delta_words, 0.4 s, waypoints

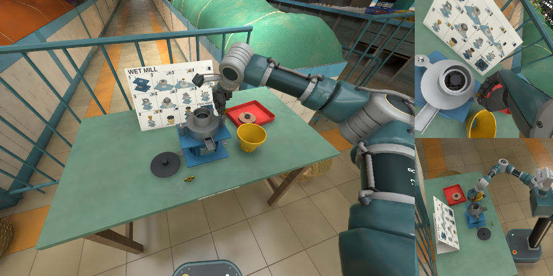R 52 361 476, 12 99 -7, -29 11 95, 4, tips 16 36 124, 23 53 124, 6 58 126, -10 43 56, -22 42 51. Base. Head -3 47. Camera 566, 0 74 67, 100 0 0

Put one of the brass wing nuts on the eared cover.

R down 8 near 1 close 4t498510496i499498500m500491496r500500500l500500500 B500500500 E500500
